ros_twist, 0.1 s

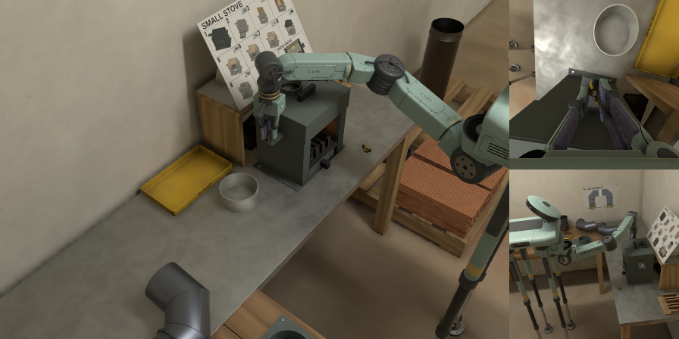R 796 213 230, 0 0 -100, 98 22 0, 15. Base. Camera 20 1135 1266, 48 -52 -71, -76 -65 -4

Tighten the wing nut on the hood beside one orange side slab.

twist: {linear: {x: 0.007, y: 0.001, z: -0.001}, angular: {x: 0.07, y: -0.01, z: -1.12}}
gripper: {position: 0.000}
cmd_vel: {linear: {x: 0.000, y: 0.000}, angular: {z: 0.00}}
